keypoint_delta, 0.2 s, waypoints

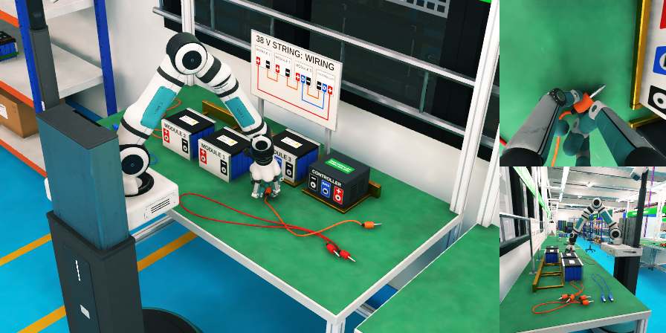R 70 1375 1965, 10 97 21, 96 -5 -27, 20, tips 0 -13 147, -20 7 93, 10 17 146, -11 18 147, -26 -8 108. Base. Camera 1394, 0 54 84, 100 -1 0

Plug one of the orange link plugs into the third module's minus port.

R500500500515500496487501504t500527480i500500500m492487491r508486491l499500500 B500500500
